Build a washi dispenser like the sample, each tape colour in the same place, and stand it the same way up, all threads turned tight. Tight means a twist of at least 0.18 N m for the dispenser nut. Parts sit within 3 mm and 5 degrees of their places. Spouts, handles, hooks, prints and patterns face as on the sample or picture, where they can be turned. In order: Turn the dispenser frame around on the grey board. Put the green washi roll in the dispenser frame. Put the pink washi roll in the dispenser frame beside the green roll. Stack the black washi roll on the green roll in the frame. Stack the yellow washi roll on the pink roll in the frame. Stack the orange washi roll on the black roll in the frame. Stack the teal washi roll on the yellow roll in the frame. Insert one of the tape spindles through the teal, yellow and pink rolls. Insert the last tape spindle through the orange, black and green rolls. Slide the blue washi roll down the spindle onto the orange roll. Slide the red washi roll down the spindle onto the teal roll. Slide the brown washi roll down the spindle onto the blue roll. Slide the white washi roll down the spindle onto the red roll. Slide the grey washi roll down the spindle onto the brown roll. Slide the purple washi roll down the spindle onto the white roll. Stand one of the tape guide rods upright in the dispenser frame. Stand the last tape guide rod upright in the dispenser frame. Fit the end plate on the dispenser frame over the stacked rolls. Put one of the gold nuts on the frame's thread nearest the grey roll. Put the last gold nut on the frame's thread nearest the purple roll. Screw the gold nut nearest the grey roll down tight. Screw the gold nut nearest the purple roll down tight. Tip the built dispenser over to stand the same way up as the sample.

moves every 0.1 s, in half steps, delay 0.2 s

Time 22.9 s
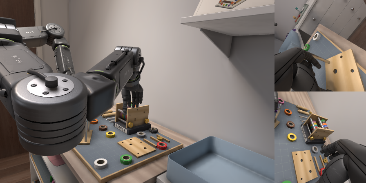C511 R497548403500600500519500598081t513490603i518589604m503590605r489590602l476588586e472523312 L441582444517598510441502581034t512493605i512428606m505464562r492466556l482467550e390488500

hold
hold
hold
hold
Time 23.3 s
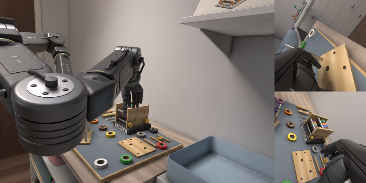C511 R497548403500600500519500598081t513490603i518589604m503590605r489590602l476588586e472523312 L441587444518598510440502580034t512493605i512428606m505464562r492466556l482467550e390492501

L497508500
L497516500500502500500
L497524500
L498526499500504500500
L498524499
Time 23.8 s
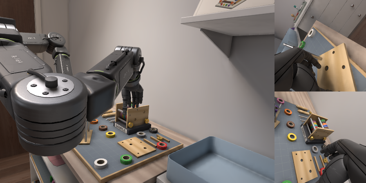C511 R497548403500600500519500598081t513490603i518589604m503590605r489590602l476588586e472523312 L441589444518598510441502581034t512493605i512428606m505464562r492466556l482467550e390494501

L498520499
L497514500
hold
L499504502501504498500
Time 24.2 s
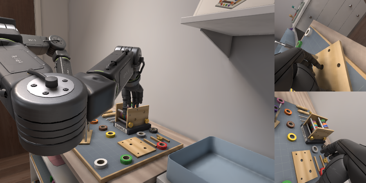C511 R497548403500600500519500598081t513490603i518589604m503590605r489590602l476588586e472523312 L441593443518598510442502582034t512493605i512428606m505464562r492466556l482467550e390497501

L499502502501508498500i501500500
L503502502500518500500
L505502504500528500500
L506502505502538501500
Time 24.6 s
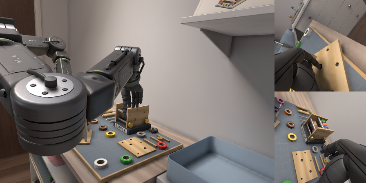C511 R497548403500600500519500598081t513490603i518589604m503590605r489590602l476588586e472523312 L441593443519598510444503583035t513493605i512428605m505464562r492466556l482467550e390497501

L508500506500544500500
L511502505500548500500
L513502507500550500500t496500500
L513502507500552500500t494500500
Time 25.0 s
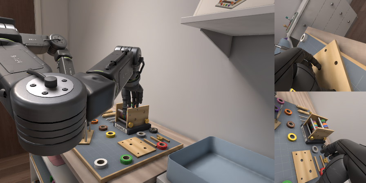C511 R497548403500600500519500598081t513490603i518589604m503590605r489590602l476588586e472523312 L442593444520598506461502592034t516493605i512429605m505464562r492466556l482467550e394493497

L513502507500552500500e526504477
L513502507500552500500t492501499e519512484
L513502507500552500500t492501499e518520486
L511502505500552500500t491501499e518526486
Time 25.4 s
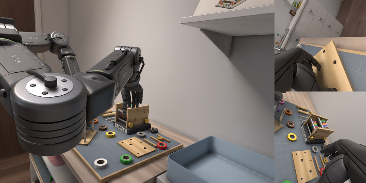C511 R497548403500600500519500598081t513490603i518589604m503590605r489590602l476588586e472523312 L445593444521598500487502599034t516492605i512429605m505464562r492466556l482467550e398492494

L511502505500550500500e514526488
L509502504503548500500i502500500e511532491
L509502504503542500500e513530489
L506502502503534500500t494502500e509528494
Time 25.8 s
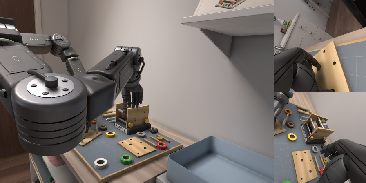C511 R497548403500600500519500598081t513490603i518589604m503590605r489590602l476588586e472523312 L447593445520598494514503599034t512492604i512428605m505464562r492466556l482467550e400496492

L503502502500524500500t495502500
hold
L499502502500508500500t496502499
Li502501500
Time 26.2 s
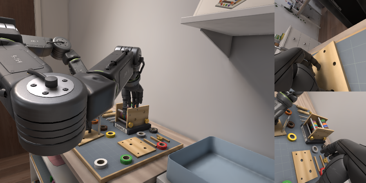C511 R497548403500600500519500598081t513490603i518589604m503590605r489590602l476588586e472523312 L448593445519598491531502595034t511492605i512428605m505464562r492466556l482467550e401499492

Lt497503499
hold
Lt498503500i503501501
L497498500
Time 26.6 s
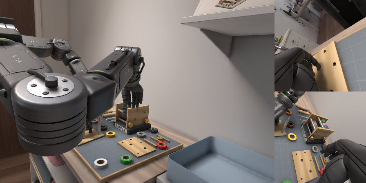C511 R497548403500600500519500598081t513490603i518589604m503590605r489590602l476588586e472523312 L448593445519598491533503594035t511493604i512428605m505464562r492466556l482467550e401500491

L497492500t499502501e498500503
L497480500t499502500e491494509
L497462500e484488515
L497442500t502500500i500501500e478480521
L498424499t502499500i498500500e472474524
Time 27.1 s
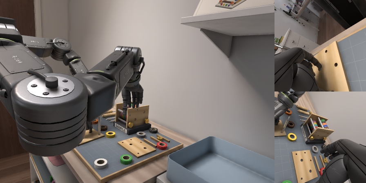C511 R497548403500600500519500598081t513490603i518589604m503590605r489590602l476588586e472523312 L448592445519598491533502594036t510495604i515429606m505464562r492466556l482467550e400499493

L498410499t502498500e470468525
L498398499e467464525
L497394500t501499500e468456521
L496392499
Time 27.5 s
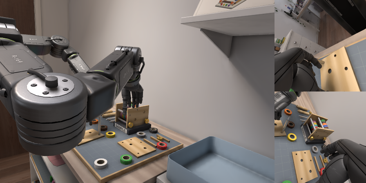C511 R497548403500600500519500598081t513490603i518589604m503590605r489590602l476588586e472523312 L448580445519598491533502594035t512494604i513429606m505464562r492466556l482467550e395494497

L496406499
L496428499
L497454500
L498474499
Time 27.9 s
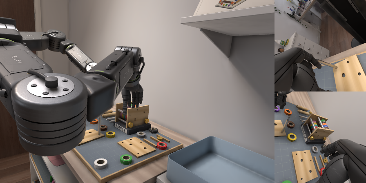C511 R497548403500600500519500598081t513490603i518589604m503590605r489590602l476588586e472523312 L448564445519598491533502594035t512493604i513429606m505464562r492466556l482467550e391486499

hold
L497496500
hold
hold
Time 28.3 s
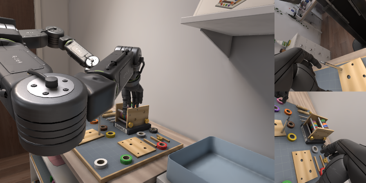C511 R497548403500600500519500598081t513490603i518589604m503590605r489590602l476588586e472523312 L448559445519598491533502594035t512493604i513429606m505464562r492466556l482467550e391484498

hold
Ri501500500r500493501l500499501
Rm501500500r500468497l501483506
Ri502500500m502500500r501447476l505456499
Rr502455458l506448476
Rr501477461l504466460
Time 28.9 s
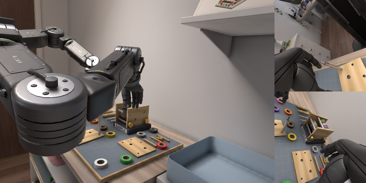C511 R497548403500600500519500598081t513490603i519589604m504590605r490568602l477577590e472523312 L448559445519598491533502594035t512493604i513429606m505464562r492466556l482467550e391484499

Rr501496479l501489469
Rr500500492l500501486
Rr500501497l500500496
R496498499500498500500t500505501i500492501m500494500r500500497l500500497 L495488504500498500500
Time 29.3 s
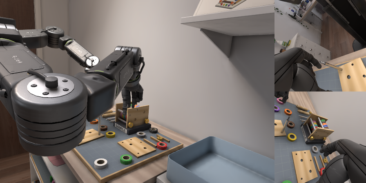C511 R497548403500600500519500598081t513489603i520589604m505590605r491533559l482533554e472523312 L448559445519598491533502594035t512493604i513429606m505464562r492466556l482467550e391484499

R497498498500494500500t500511501i500486501m500489500e502486497 L491470509500492500500
R498506496500486500500t500512501i500487500m500488500e503476492 L483462520499482502500
R499520494500474500500t500512500i500496500m500488500 L475468534498470503500
R497540493500466500500t500505500i500496500m500495500l501500500e500496497 L467482545498462506500
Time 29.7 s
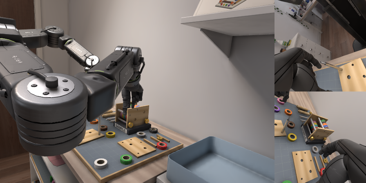C511 R497548403500600500517500599070t513497605i520578605m505582605r491533556l482533550e472522311 L448557446519598491531502595035t512493604i513429606m505464562r492466556l482467550e389482500

R499564492500458500500i500499500m500499500e495520504 L463492555498454506500
R499584492501456498500t500511500i500492500m500495500r500501499l501500499 L462498559498452506500
R500596490501454498500t500502500i500499500m500498500r500501500l500500499 L460500562498450506500
R500602490501454498500t500511499i500494500m500494499r500500499 L460500562497448508500
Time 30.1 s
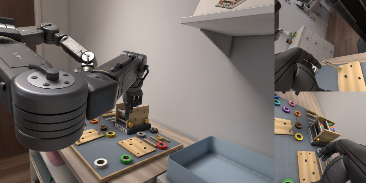C511 R497555402500600500498500600057t513505605i520573605m505575605r491533556l482533550e471523312 L443554453518598494511504599035t512493604i513429606m505464562r492466556l482467550e378478504

R500604490500452500500t500497500i500502500m500501500r500500501 L458498561497448508500
R499602492500452500500t500496500l500500501e499550532 L458498561497448508500
R499598492500454500500e505536531 L458498561497450508500e421500520
R497584493498462499500e506528529 L461498561498450506500e416512521
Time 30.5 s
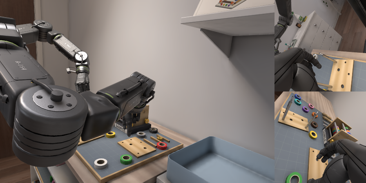C511 R498571400500600500473500596047t513511604i520570605m505571605r492534555l482533550e470531315 L437554463515599497482505598035t512493604i513429606m505464562r492466556l482467550e366475508

R497564493500472497500 L461498561498450506500e413520521
R498540496500482497500 L461498561498448506500e414520517
L458498561497448508500e417520512
L459500559497448508500e417524509
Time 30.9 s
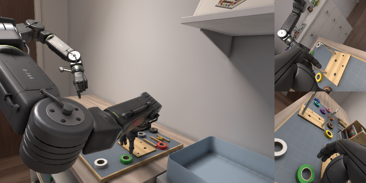C511 R498584400500600500454500589053t513507605i520572605m505572605r491534556l482533550e471535318 L431554473512599500456506589035t512493604i513429606m505464562r492466556l482467550e353477511

R498502499500498500500 L458500561497450508500e420524504
L461500561498450506500e423524501
L460500562498450506500e425526498
L461498561498448506500e425526495
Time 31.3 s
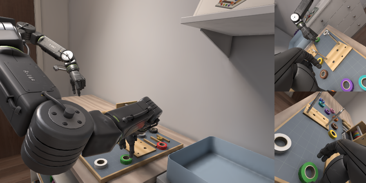C511 R498586399500600500451500587053t513507605i520572605m505572605r491534556l482533550e471536319 L425554483508600501432505573035t512493604i513429606m505464562r492466556l482467550e340481513

L461498561497448508500e430534494
L461498561497450508500e434536492
L462500559498450506500e438536490
L465500551498458506500e448530490
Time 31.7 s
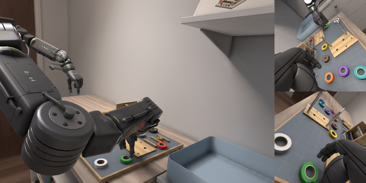C511 R498586399500600500451500587053t513507605i520572605m505572605r491534556l482533550e471536319 L419554493504600501414503551035t512493604i513429606m505464562r492466556l482467550e328486512

L473500540499466504500e464524491
R498498499 L482500524500478503500
L491500513
hold
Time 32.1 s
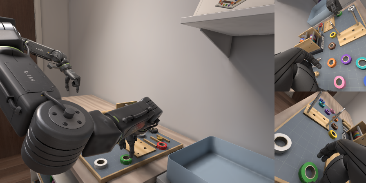C511 R498586399500600500451500587053t513507605i520572605m505572605r491534556l482533550e471536319 L414554501501600500405501531035t512493604i513429606m505464562r492466556l482467550e320490510

L497498500
L498498499500500500500
hold
hold
R498508499
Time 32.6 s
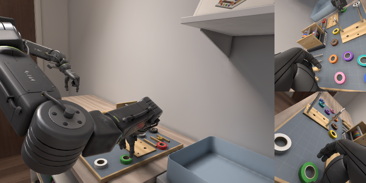C511 R498586399500600500451500587053t513507605i520572605m505572605r491534556l482533550e471536319 L413554502500600500404500528035t512493604i513429606m505464562r492466556l482467550e320491510

R498518499
R498532499
R498540499
R498536499
R498526499
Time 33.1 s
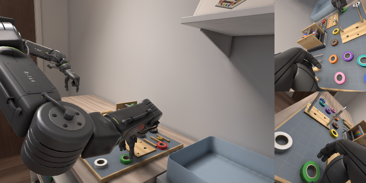C511 R498589399500600500451500587053t513507605i520572605m505572605r491534556l482533550e470538320 L413554502500600500404500528035t512493604i513429606m505464562r492466556l482467550e320491510

R498514499498500499500
hold
R498500499
hold
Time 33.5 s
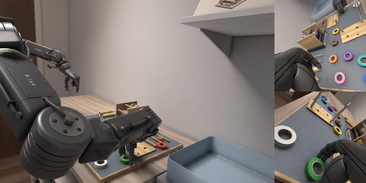C511 R498594399500600500451500587053t513507605i520572605m505572605r491534556l482533550e469539321 L413554502500600500404500528035t512493604i513429606m505464562r492466556l482467550e320491510

hold
Rt500505500i500495500m500495500
hold
Rt500505500i500495500m500495500
Rt500504500i500495500m500495500
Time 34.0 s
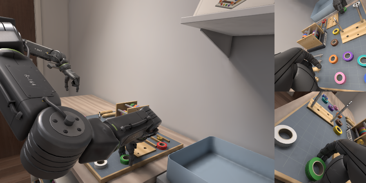C511 R498594399500600500451500587048t513509605i520569605m505570605r491534556l482533550e469539321 L413554502500600500404500528035t512493604i513429606m505464562r492466556l482467550e320491510

Rt500504500i500495500m500495500
Rt500504500i500495500m500495500
Rt500501500i500499500m500499500
Rt500506499i500498499m500498499r500500499l500500499
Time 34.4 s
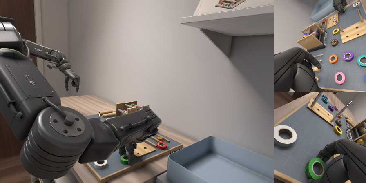C511 R498594399500600500451500587040t513512605i520564606m505564606r491534556l482533550e469539321 L413554502500600500404500528035t512493604i513429606m505464562r492466556l482467550e320491510

Rt501511498i500496499m500496498r500500497l501500498
Rt501513498i499494499m500495498
R497492500l501500498
R497482500500498500500i499493499m500494499r500500498l501500498
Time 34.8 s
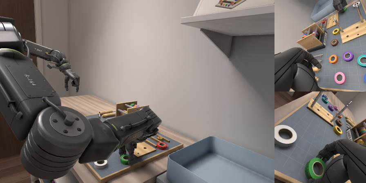C511 R498594399500600500451500587038t513513604i520564605m505564605r492534554l482533549e469539321 L413554502500600500404500528035t512493604i513429606m505464562r492466556l482467550e320491510

R490464507500494500500r500500498e513484499
R479446522500486500500r500500498l500500498e525470506
R465426539500474500500e540458517
R451410554500464500500t500512498r500500498l500500498e548454532
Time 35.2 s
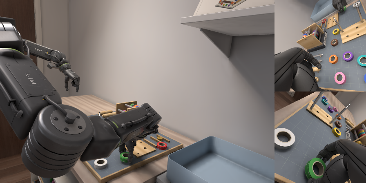C511 R497589401500600499449501586038t513513604i520564605m505564605r492534552l483533547e471537321 L413554502500600500404500528035t512493604i513429606m505464562r492466556l482467550e320491510

R443398562500456500500e553454546
R436392567502454501500e554458559
R434390571502452501500r500501498l500501498e554460572
R433394572502450501500e553460583
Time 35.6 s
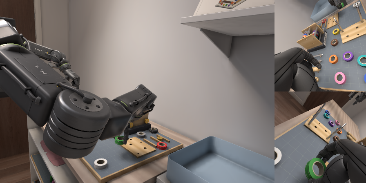C511 R489575410501600500432501573038t513513604i520564605m505564605r492534550l482533545e479530327 L413554502500600500404500528035t512493604i513429606m505464562r492466556l482467550e320491510

R432408574500450500500e552454592
R432430574500448500500e547450598
R432456574500450500500t501512498r500501499l500501499e541452604
R432476574499450502500e533456608
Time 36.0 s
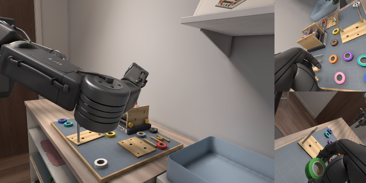C511 R478560422501600500415501552038t512513604i520564605m505564605r492534548l482534543e487523340 L413554502500600500404500528035t512493604i513429606m505464562r492466556l482467550e320491510

R432488574500450500500e524462614
R433494575500450500500e516462618
R432498574502450501500e507462619
R432498574502450501500e500460623
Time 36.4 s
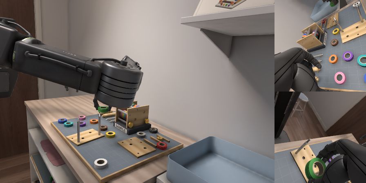C511 R468557434501600500404501527038t513513604i520564605m505564605r492535547l482535542e492516357 L413554502500600500404500528035t512493604i513429606m505464562r492466556l482467550e320491510

R433498572502450501500e492456620
R437498570500452500500e482456623
R444510560501458498500e477462610
R457528545501468498500e478472585
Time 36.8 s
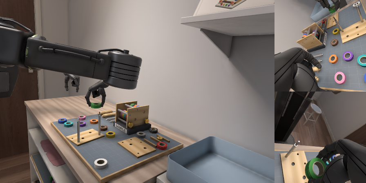C511 R457557446500600500400500499038t513513604i520564605m505564605r492535547l482535542e491510377 L413554502500600500404500528035t512493604i513429606m505464562r492466556l482467550e320491510

R472534529503480500500e482486559
R486526512e489496532
R493512503502496501500e495498514
hold
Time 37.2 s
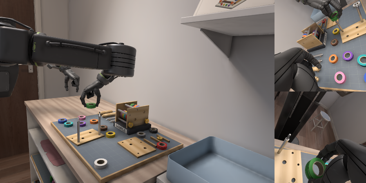C511 R452561453500600500401500485038t513513604i520564605m505564605r492535547l482535542e488506388 L413554502500600500404500528035t512493604i513429606m505464562r492466556l482467550e320491510

R500500497
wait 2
R500504497
R500510497e498498506
R501520496e497490510
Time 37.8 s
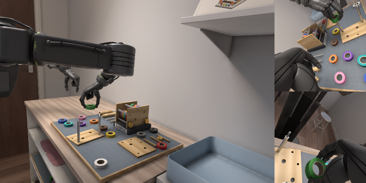C511 R451562453500600500401500484038t513513604i520564605m505564605r492535547l482535542e488506388 L413554502500600500404500528035t512493604i513429606m505464562r492466556l482467550e320491510

R501530496e497486510
R501542496e496490512
R501556496e495510511
R501572498e491524516
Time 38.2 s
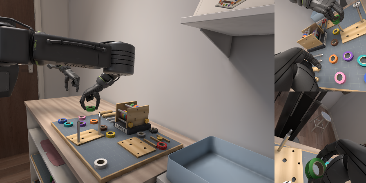C511 R451565453500600500401500484038t513513604i520564605m505564605r492535547l482535542e488505389 L413554502500600500404500528035t512493604i513429606m505464562r492466556l482467550e320491510

R501586498t502512498r499501499e488542516 L500498497
R500594497
R501592496
R500578497
